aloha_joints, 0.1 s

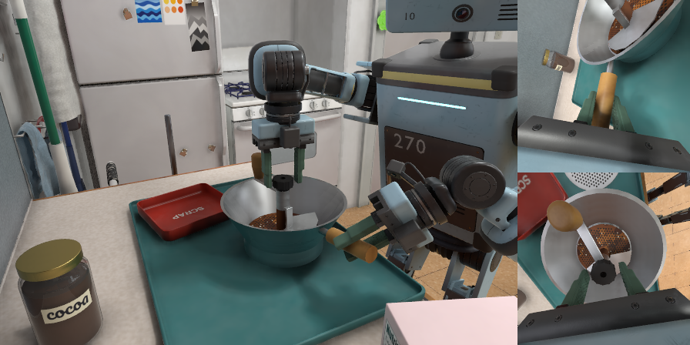R joints 117 12 -92 71 -76 96 166, 519 -46 158, 0 0 -100, -96 29 0, 54. L joints 55 38 -33 118 -128 70 -60, 533 142 102, 64 -51 -57, -61 12 -79, 27. Torso joints 502. Base. Camera 924 477 439, -51 -77 -37, -83 56 -3
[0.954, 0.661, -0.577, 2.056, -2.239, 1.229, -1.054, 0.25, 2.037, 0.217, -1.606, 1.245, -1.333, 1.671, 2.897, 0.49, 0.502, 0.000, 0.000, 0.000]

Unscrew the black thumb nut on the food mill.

[0.955, 0.661, -0.577, 2.056, -2.238, 1.229, -1.054, 0.00, 2.031, 0.220, -1.609, 1.250, -1.337, 1.664, 2.897, 0.49, 0.502, 0.000, 0.000, 0.000]
